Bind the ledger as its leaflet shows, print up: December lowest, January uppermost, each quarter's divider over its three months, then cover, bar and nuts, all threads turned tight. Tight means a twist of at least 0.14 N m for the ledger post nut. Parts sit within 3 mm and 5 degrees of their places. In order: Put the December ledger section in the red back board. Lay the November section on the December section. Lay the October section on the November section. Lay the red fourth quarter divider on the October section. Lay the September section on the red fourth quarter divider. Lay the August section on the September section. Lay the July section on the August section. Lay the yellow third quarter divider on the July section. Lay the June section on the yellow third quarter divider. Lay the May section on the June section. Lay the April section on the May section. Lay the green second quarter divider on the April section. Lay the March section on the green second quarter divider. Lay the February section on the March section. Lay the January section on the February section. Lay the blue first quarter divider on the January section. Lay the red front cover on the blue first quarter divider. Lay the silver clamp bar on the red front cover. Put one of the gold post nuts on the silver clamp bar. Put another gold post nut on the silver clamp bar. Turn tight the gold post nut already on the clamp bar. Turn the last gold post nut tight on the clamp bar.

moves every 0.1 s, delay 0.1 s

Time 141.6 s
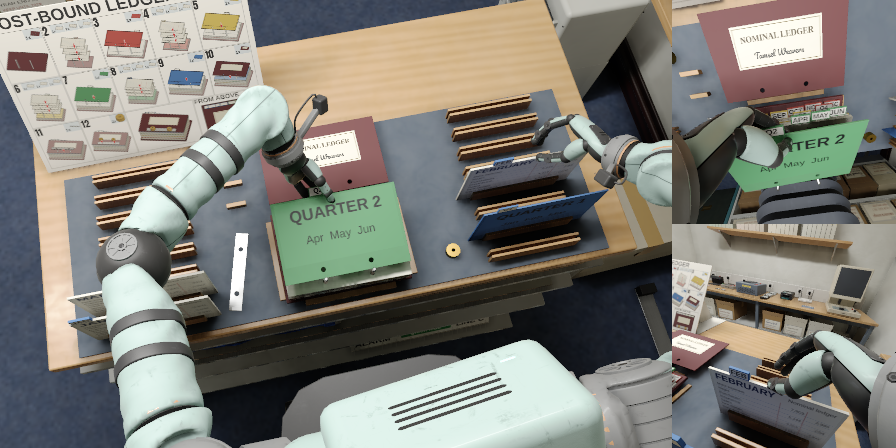C571 R587737366438578501488489599014t513526605i518552605m503552606e657680285 L503749347571537440534407483000t518453596i520445607m502442607e442697305

L503515495496500506500
L503515495496500503500
L503512494496500501500t498493496
L503507493t497493496
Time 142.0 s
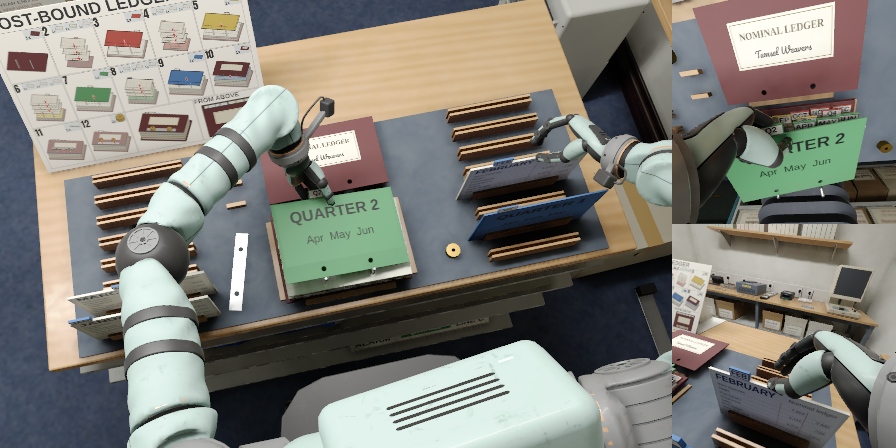C571 R587737366438578501487489599014t513526605i518552605m503552606e657680285 L503754348568539438540409487000t519453596i520445606m502444606e447698306

L503503491499500500500t498493496
L503501490
Li499505499m500507497
L503501491t498495497
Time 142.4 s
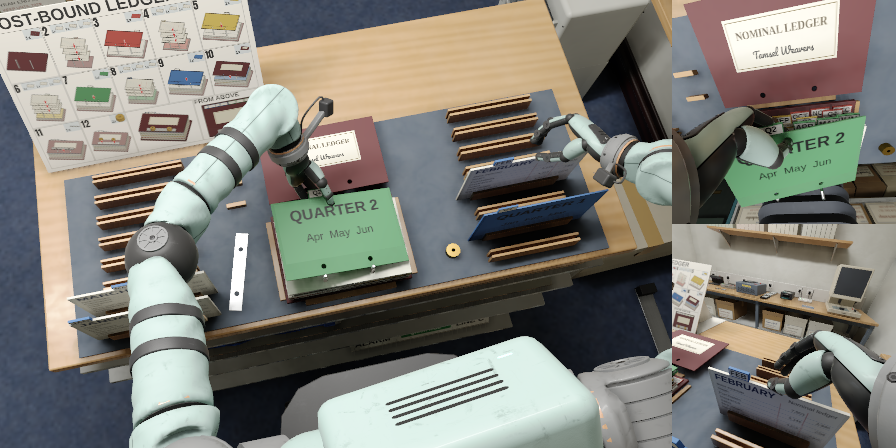C571 R587737366438578501488489599014t513526605i518552605m503552606e657679285 L503756348568537437540409490000t518454596i520446606m502445606e449699307

L503500493
L502499496
L502496498
L501492498501500499500
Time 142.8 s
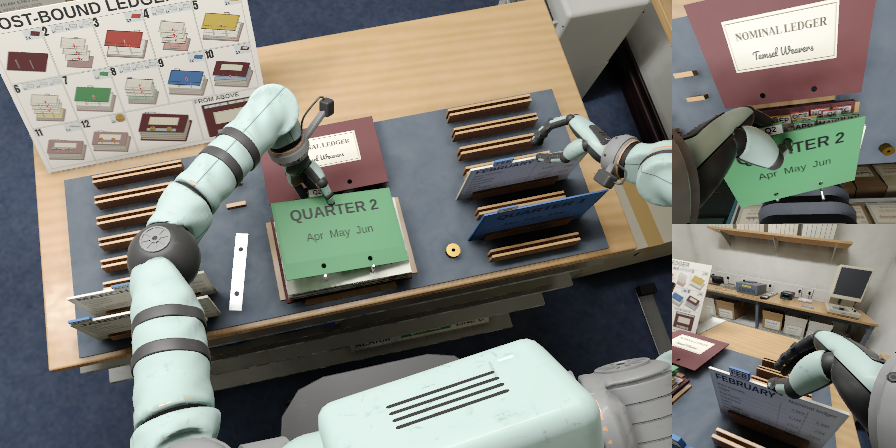C571 R587737366438578501488489599014t513526605i518552605m503552606e657679285 L503756349568537437540409490000t518455596i519446606m501446605e450699307

L500487498503500497500
L499482497505501495500
L499480496506501493500
L499481496506501493500
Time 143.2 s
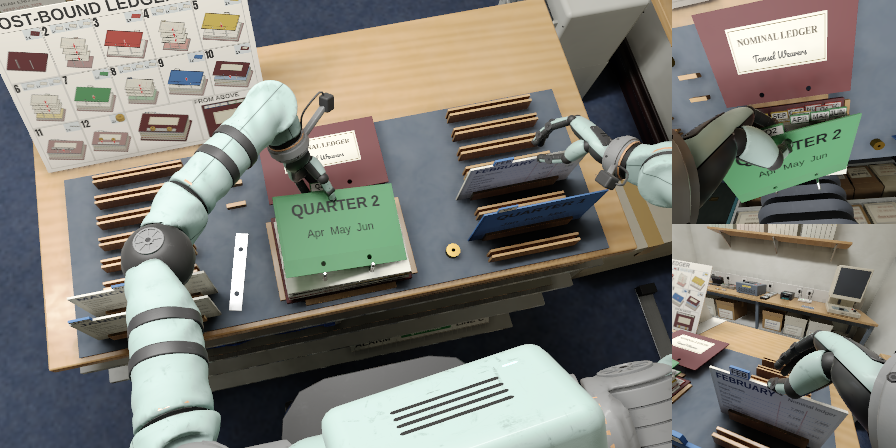C571 R587736365437578501488489599014t513526605i518552605m503552606e657680285 L504751349569537438536408485000t517455597i519445606m501445606e447697306

L499484496505501494500t500494497i499504499
L499488497503500496500
L500493499501500498500
L499497499500500499500
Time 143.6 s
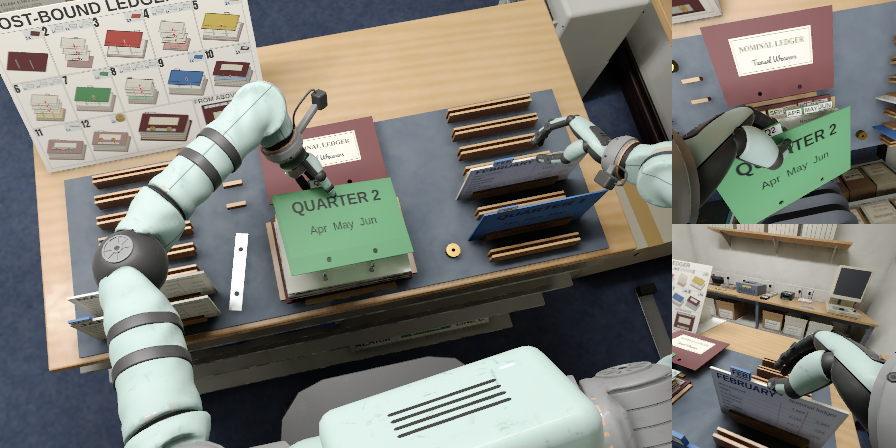C571 R587736365438578501488489599014t513526605i518552605m503552606e657680285 L504745348571537440528407477000t517455597i519445606m501448605e440696304

hold
L499499499
hold
hold
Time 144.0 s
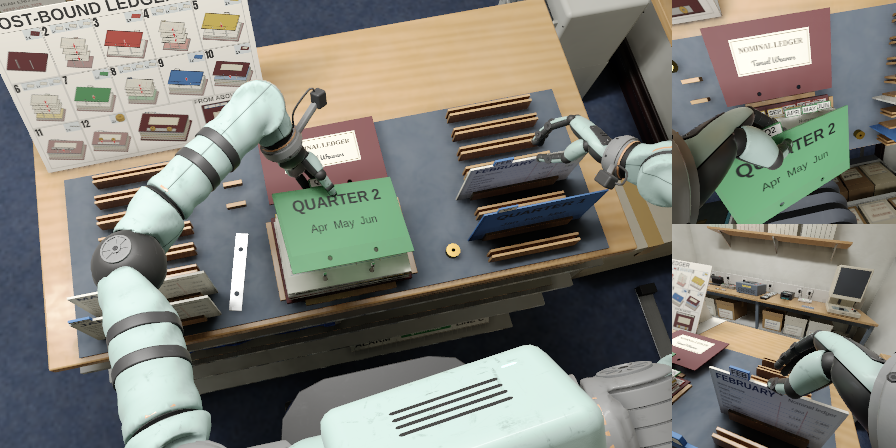C571 R587737365438578501488489599014t513526605i518552605m503552606e657680285 L504744348572536440528407477000t517455597i519444606m501448605e440696304

L499499498501501498500
L498500497502501495500
L498500497503502493500
L498501496504502491500
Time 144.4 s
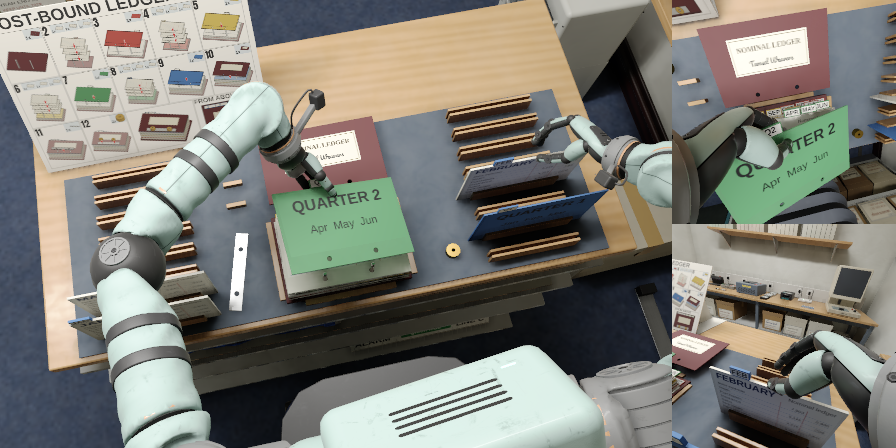C571 R587736365438578501488489599014t513526605i518552605m503552606e657680285 L504745348572535440524406475000t517455597i519444606m501448605e439698303

L498501496505502491500e493516491
L497501496505503491500e495516491
L498502496504502491500e496512493
L498501496503502492500
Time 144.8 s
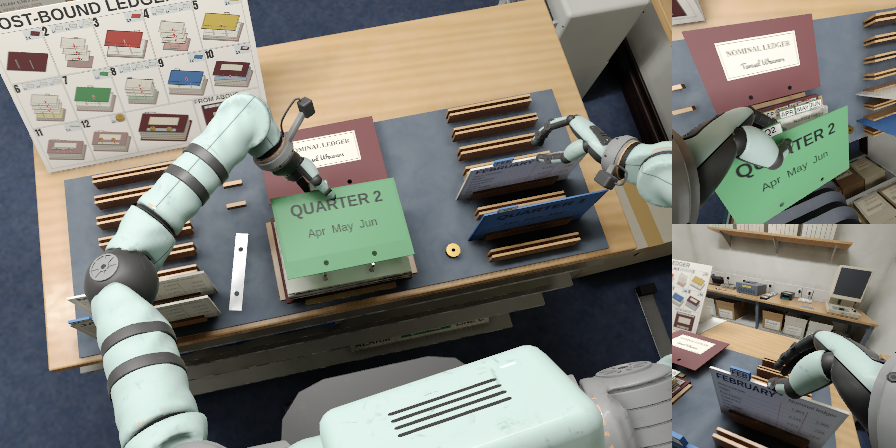C571 R587736365438578501488489599014t513526605i518552605m503552606e657680285 L503745347574529440511406467000t517455597i519444606m501448605e436703300

L498500497503502494500
L499500497502501496500
hold
L499499498500500499500
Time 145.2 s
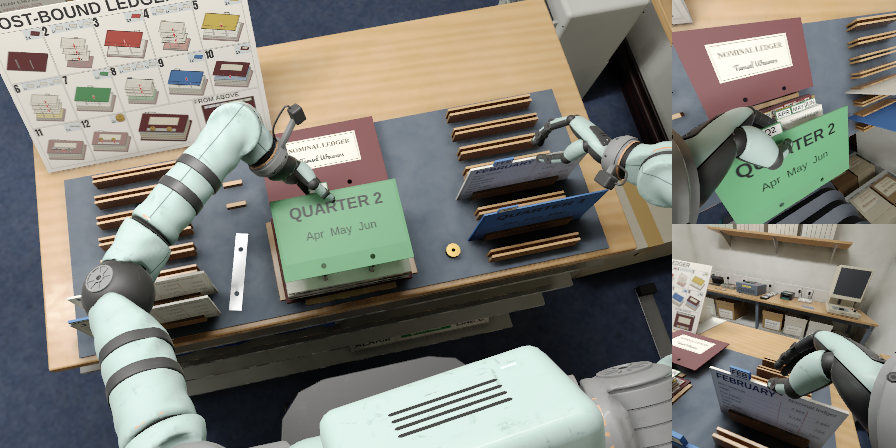C571 R587736365438578501488489599014t513526605i518552605m503552606e657680285 L503746346575525439501407463000t517455597i519444606m501448605e434707297

hold
hold
L500502497
L500506496
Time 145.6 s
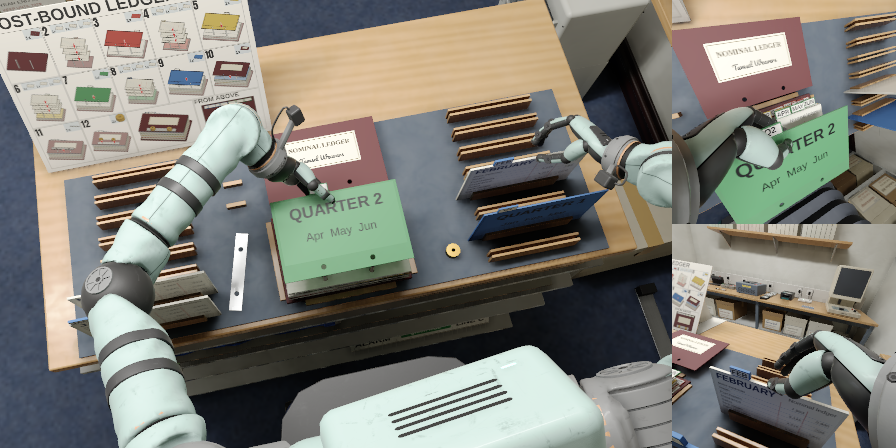C571 R587736365438578501488489599014t513526605i518552605m503552606e657680285 L503746345575525439500407463000t517455597i519444606m501448605e434707297

L500505496
L500503497
L500503498
L499504498
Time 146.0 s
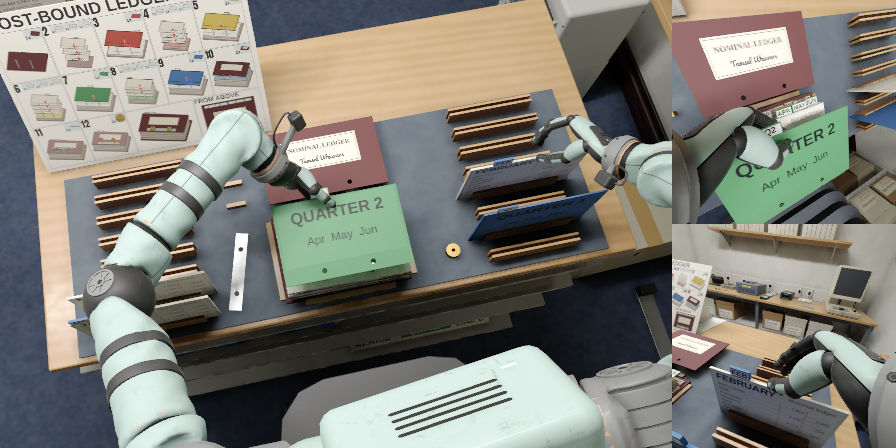C571 R587736365438578501488489599014t513526605i518552605m503552606e657680285 L503749344575525439500407463000t517455597i519444606m501448605e434709296

L499503498
L499503499
L499503499
L499503499
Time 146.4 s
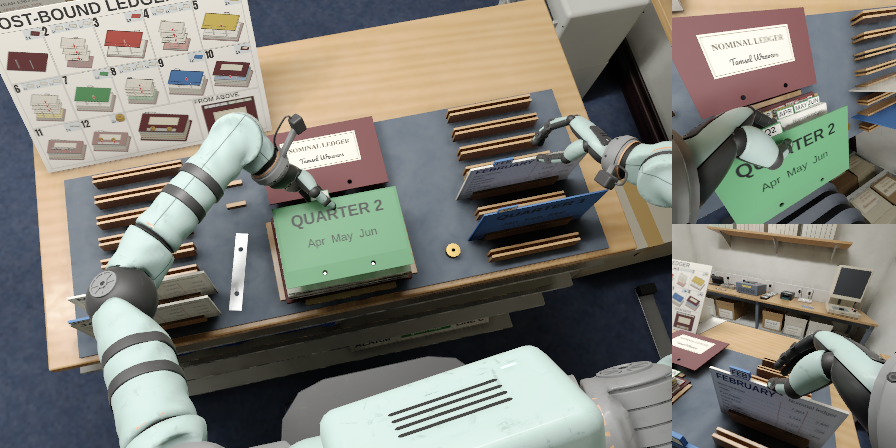C571 R587736365438578501488489599014t513526605i518552605m503552606e657680285 L503751344575524439500407463000t517455597i519444606m501448605e435710296

L499504499
L499506498501500500500
L500506498504500500500
L500505497507500501500
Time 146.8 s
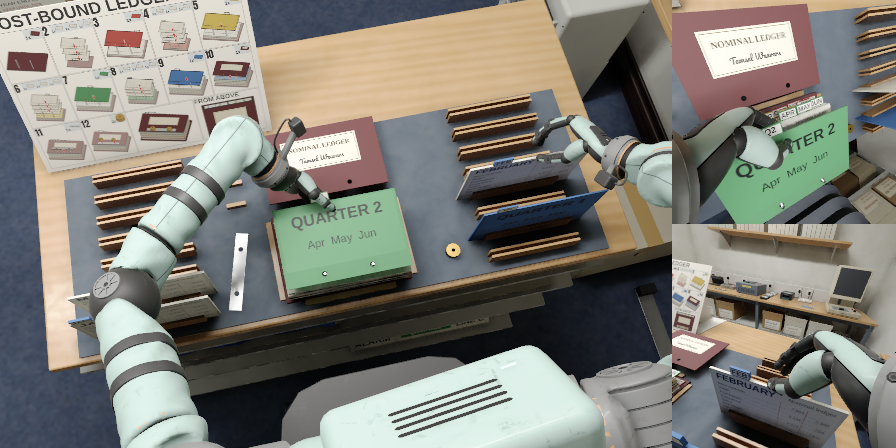C571 R587736365438578501488489599014t513526605i518552605m503552606e657680285 L503754344575525439500407463000t517455597i519444606m501448605e435711296

L499504497508500502500
L499501497507500501500
L499500498504500500500
hold
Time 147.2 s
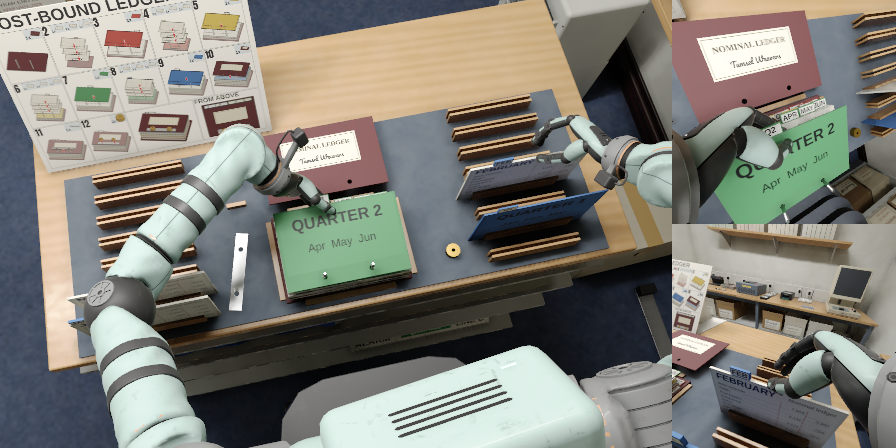C571 R587736365438578501488489599014t513526605i518552605m503552606e657680285 L503756344575533442502412453000t517455597i519444606m501448604e433713293

hold
L500498499
hold
hold
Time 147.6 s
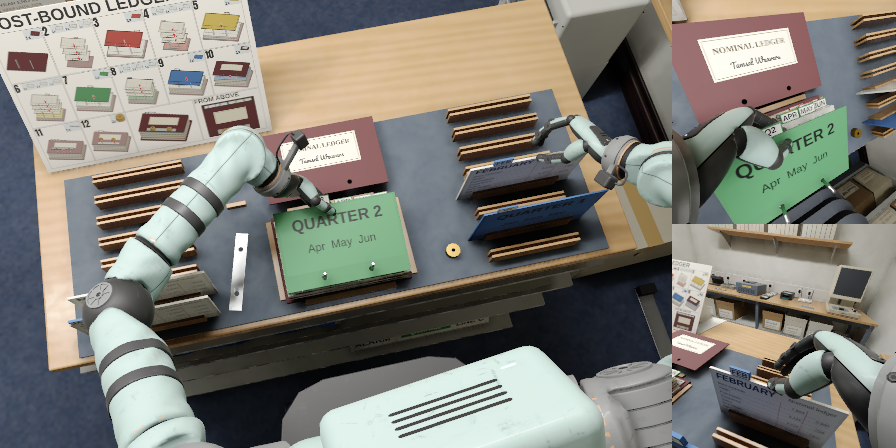C571 R587736365438578501488489599014t513526605i518552605m503552606e657680285 L504757344575533442502412452000t517455597i519444606m501448604e433713293

Lt497509503i499505498m500498500
Lt497510503m500497500
Lt497511503m500497500
Lt497512503m500499500
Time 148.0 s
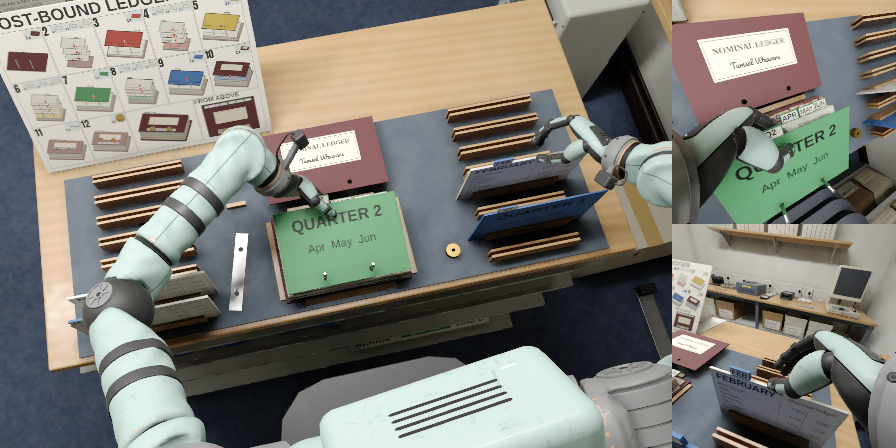C571 R587736365438578501488489599014t513526605i518552605m503552606e657680285 L504756344575533442502412452003t515462599i518448605m501446604e433713293

Lt498510502i500502500m500501500
Lt500504501m500502500
Lt501500500
hold
hold
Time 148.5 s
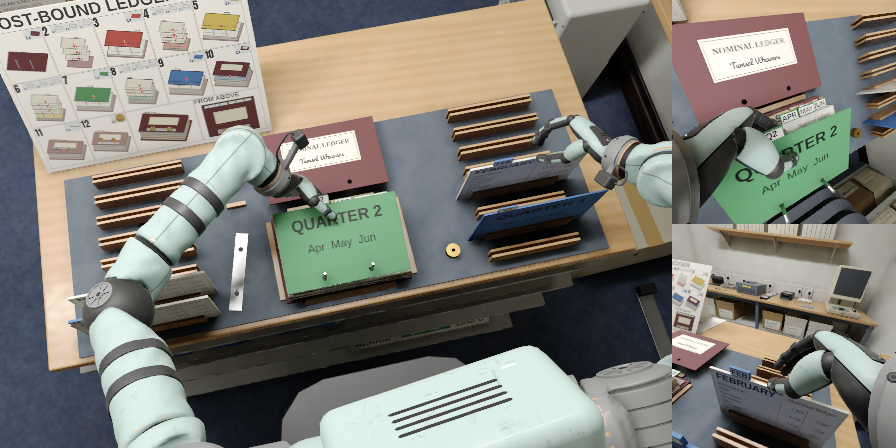C571 R587736365438578501488489599014t513526605i518552605m503552606e657680285 L504756344575533442502412452010t514471601i518449605m501447604e433713293

L498500500503500504500t499505503i500499500m502499501
L496501503507500508500t499503502i500502499m502500500
L492501508509500511500t500496500i500506498m502502499
L488500514510500513500t501488497i499509497m501505498
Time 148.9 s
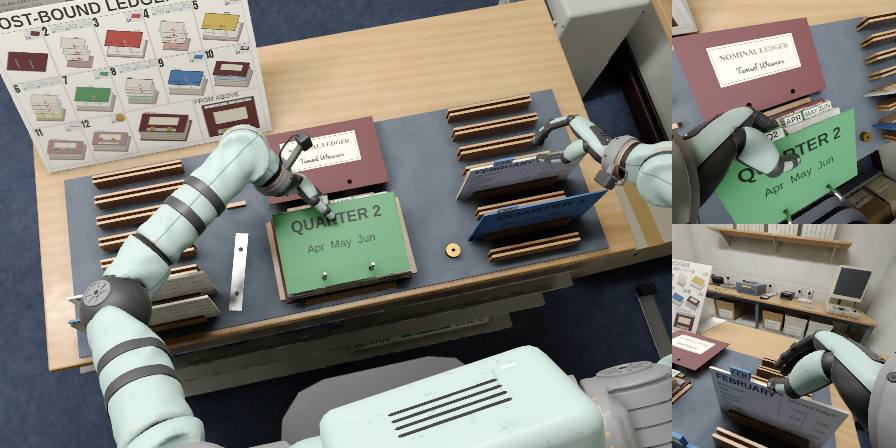C571 R587736365438578501488489599014t513526605i518552605m503552606e657680285 L502758345571543445509416446013t513474603i518450605m503447605e432712294

L486501518511500514500t501488497
L485500518512500513500i500506498m500503499
L484490510512500509500t500494498m500502500
L482479503510499504500t499496499i500506498
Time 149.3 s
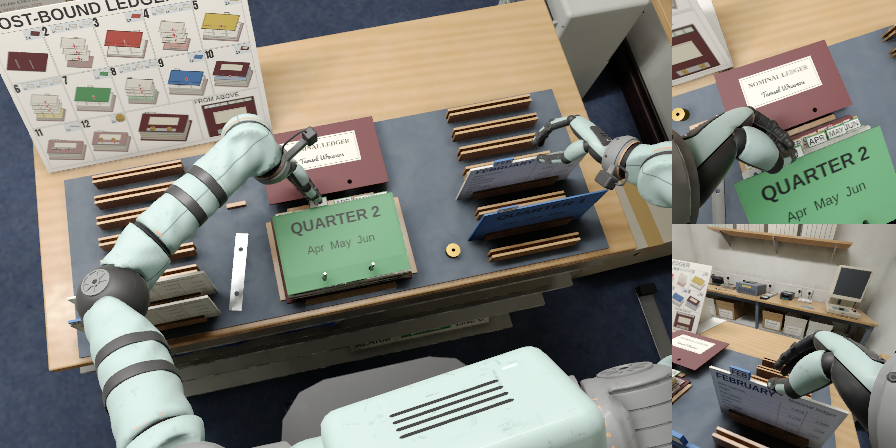C571 R587737365438578501488489599014t513526605i518552605m503552606e657680285 L496759353561565454525429434000t514465601i517456603m504452603e432707296

L476470505503499500500t499509503i500492502m500496502
L470464512496498497500t499509503
L467463517490497495500
L467464519487497494500i500497501
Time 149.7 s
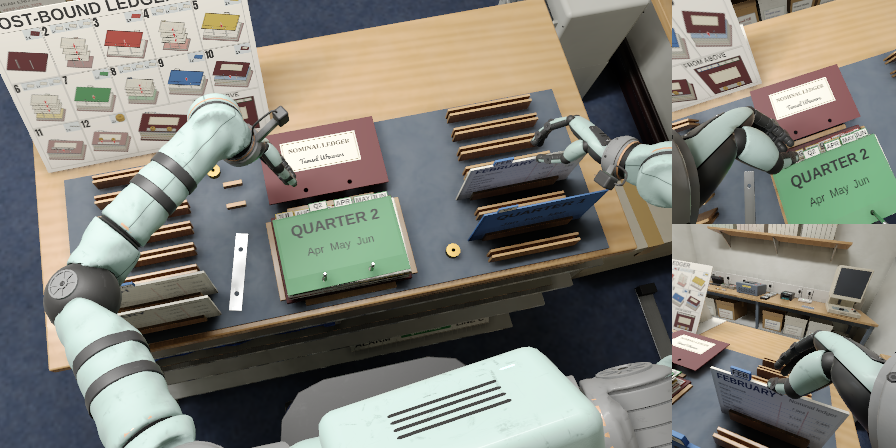C571 R587736365438578501488489599014t513526605i518552605m503552606e657680285 L484745357562565456526430434010t513472604i518450605m504449605e426700295

L466464519487498494500
L464465516489498495500
L461468505495498496500
L457472494501498497500
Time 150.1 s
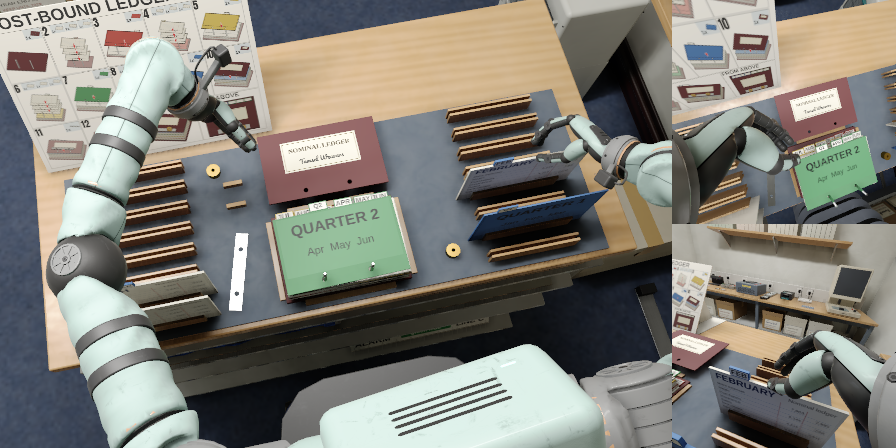C571 R587737366438578501488489599014t513526605i518552605m503552606e657680285 L469730365570550449521417448013t513474604i518448605m504448605e430689301

L456479483509498499500
L459485474515499501500
L464490470517500502500
L469494470517500502500
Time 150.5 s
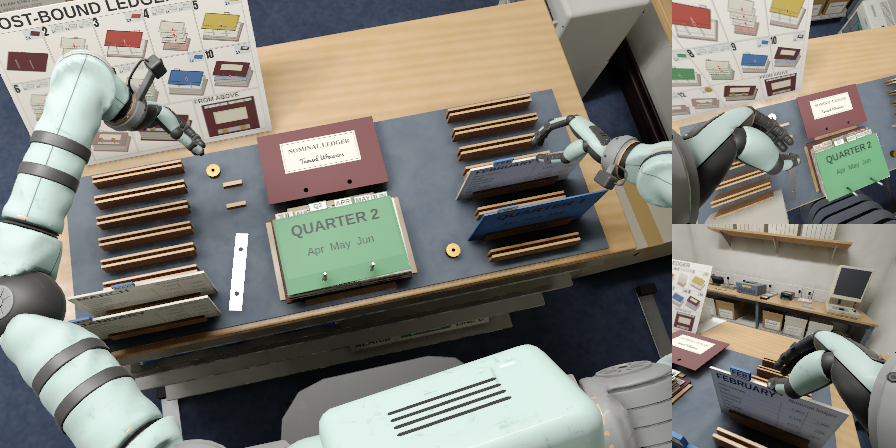C571 R587736365438578501488489599014t513526605i518552605m503552606e657680285 L451722357571558459523427436013t513474604i518448605m504448605e414686288

L474497471517500503500e469508452
L477499471518500503500
L478500471518500503500
L478500470517500503500
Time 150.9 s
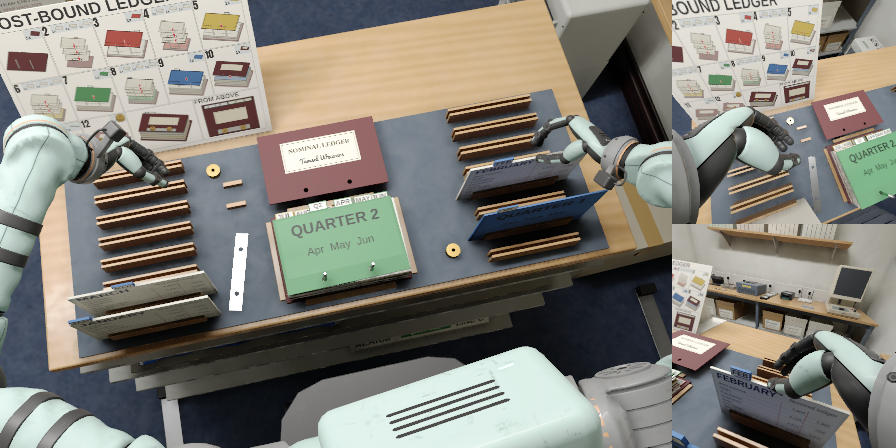C571 R587736365437578501488489599014t513526605i518552605m503552606e657680285 L439721344567571478527449418013t513474604i518448605m504448605e399689266

L479501469517501503500
L480502469517501503500
L480503469517500503500
L481504470518500503500e498488446
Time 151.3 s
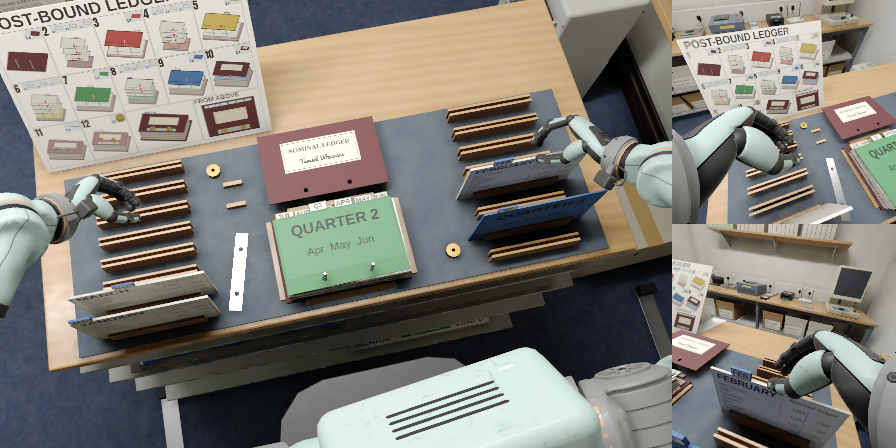C571 R587736365438578501488489599014t513526605i518552605m503552606e657680285 L430723332563578498529475408014t513474604i518448605m504448605e393686241

L483506469518501503500e502490448
L486509468517501502500e506501452
L492516468515500502500
L498522469512499502500
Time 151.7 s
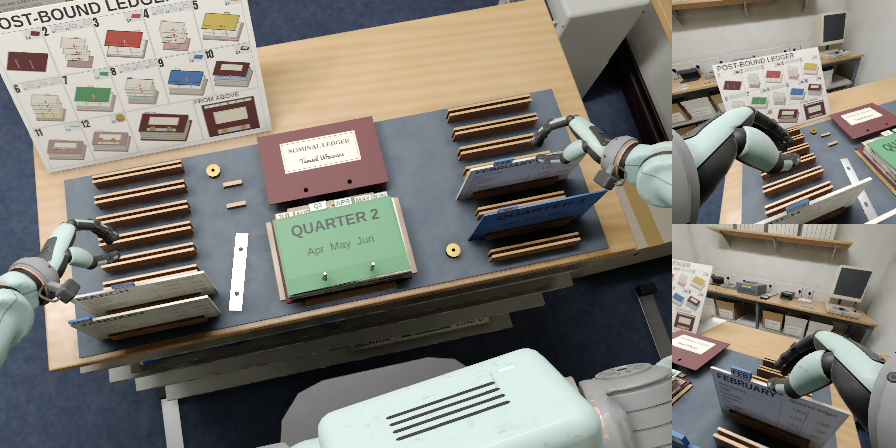C571 R587736365438578501488489599014t513526605i518552605m503552606e657681285 L423726319558579519529502404014t513474604i518448605m504448605e394682218

L506523476507500501500
L512521486502500500500
L509521494
L503520498
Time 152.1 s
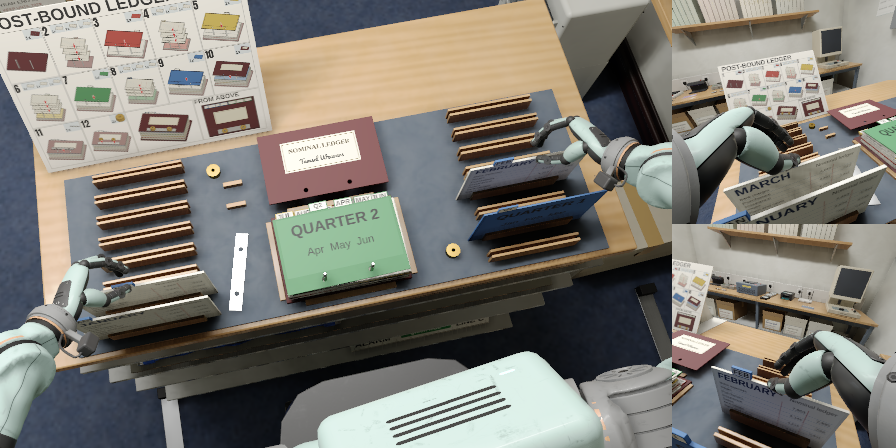C571 R587736365438578501488489599014t513526605i518552605m503552606e657681285 L426737310557578527529512405014t513474604i518448605m504448605e399692205

L500516500
L500512499
L500509497
L500507496
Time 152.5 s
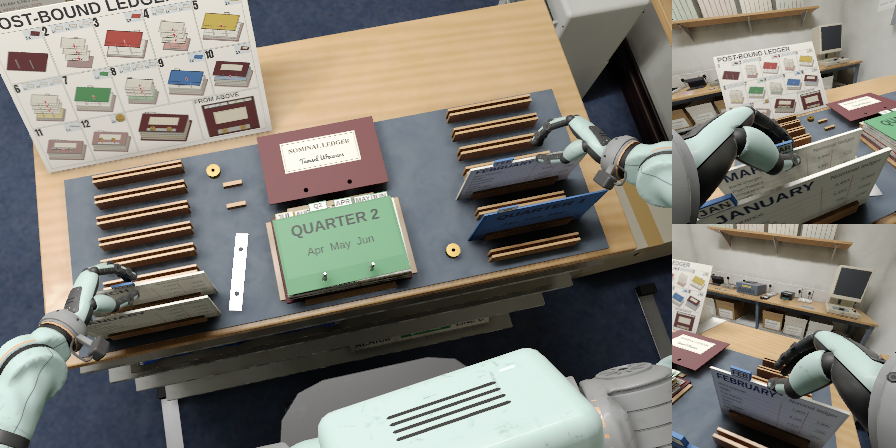C571 R587736365438578501488489599014t513526605i518552605m503552606e657680285 L427744310557578527529511405014t513474604i518448605m504448605e400697205

L501505497
L501503498
L500501498
hold
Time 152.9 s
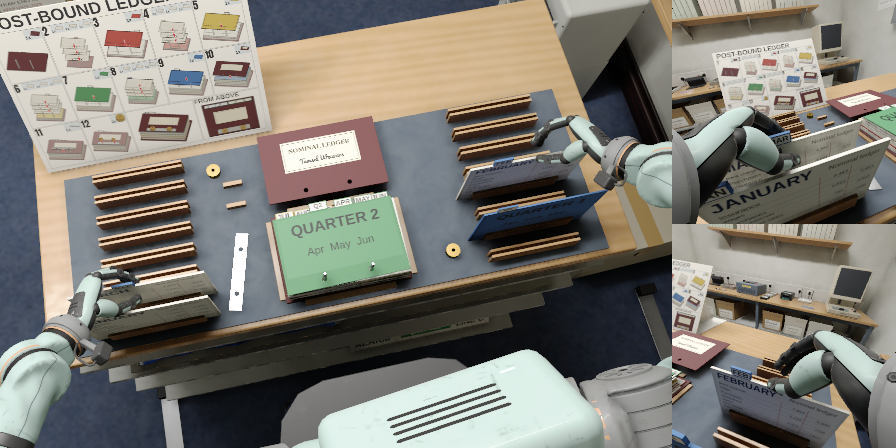C571 R587736365438578501488489599014t513526605i518552605m503552606e657680285 L427746309557578527529511405014t513474604i518448605m504448605e401699204

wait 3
L501499500
L501499501
hold
hold
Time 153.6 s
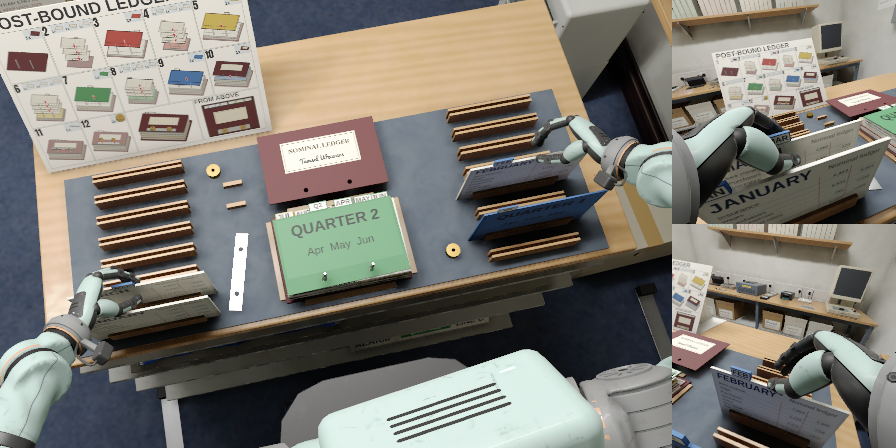C571 R587736365438578501488489599014t513526605i518552605m503552606e657680285 L427747309557578526529511405014t513474604i518448605m504448605e401699204

hold
Lt501489498
Lt502484494
Lt502484494
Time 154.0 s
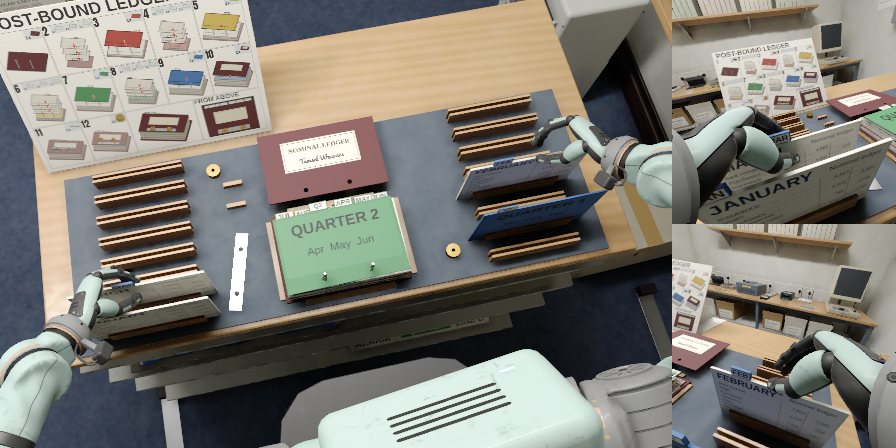C571 R587736365438578501488489599014t513526605i518552605m503552606e657680285 L427747309557578526529511405008t513469604i518448605m504448605e401699204

Lt503485492
Lt503485491
Lt503486491m499502500
Lt503486491i500505499m499504499
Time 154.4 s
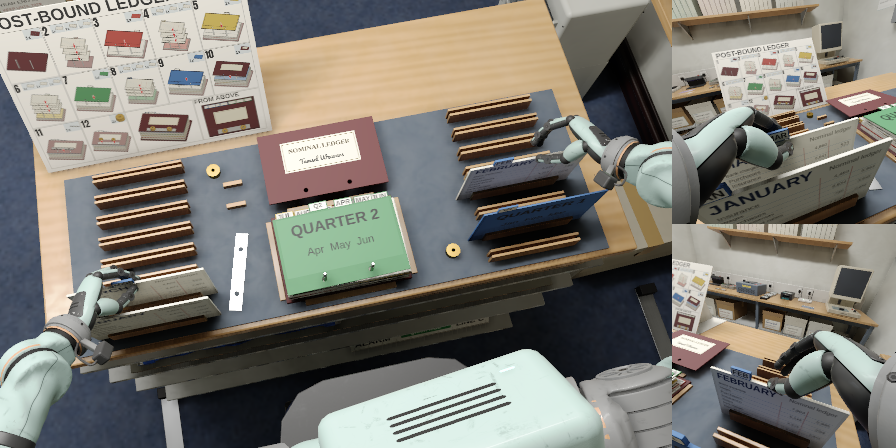C571 R587736365438578501488489599014t513526605i518552605m503552606e657680285 L427747309557578526529511405000t515457598i518446606m504446606e401699204

Lt502486490i500507498m499506498
L500498500t502487491i500509498m500508497
Lm501508497
hold
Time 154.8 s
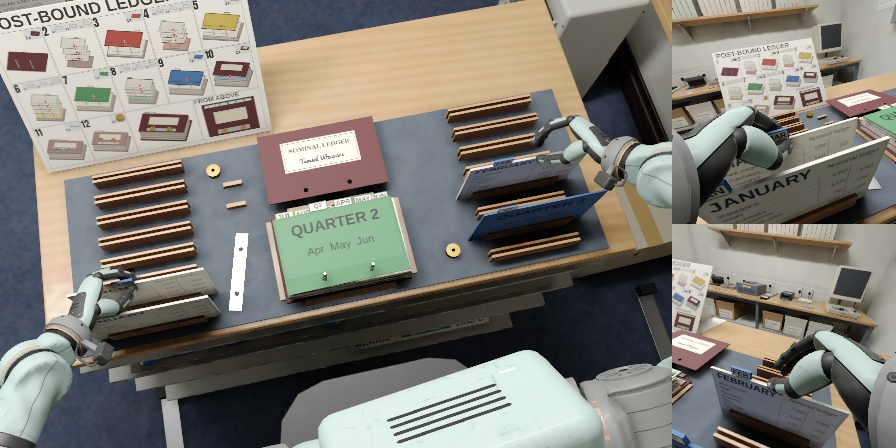C571 R587736365438578501488489599014t513526605i518552605m503552606e657680285 L427747309557578527529511405000t515456598i518446606m502446606e401699204

hold
hold
hold
L501496498501500500500
L502492497502500501500
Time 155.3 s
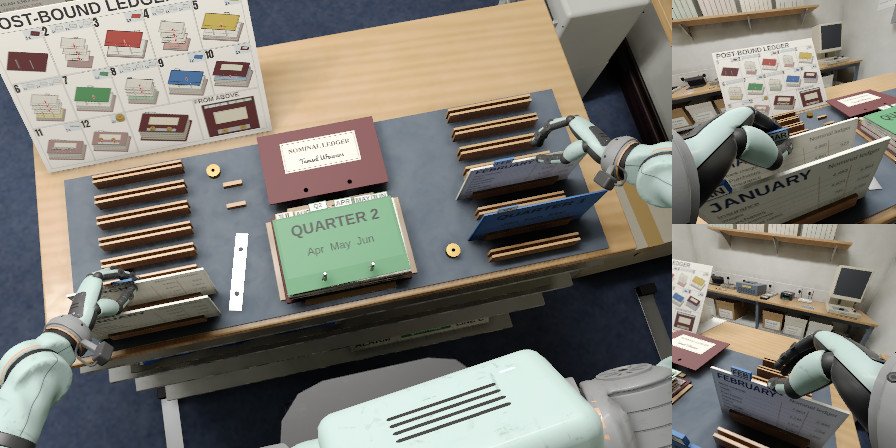C571 R587736365438578501488489599014t513526605i518552605m503552606e657680285 L427747309557578527529511405000t515456598i518446606m503446606e401699204

L501487497504500501500
L502482498506500501500
L510475503505500501500
L520471510501501500500
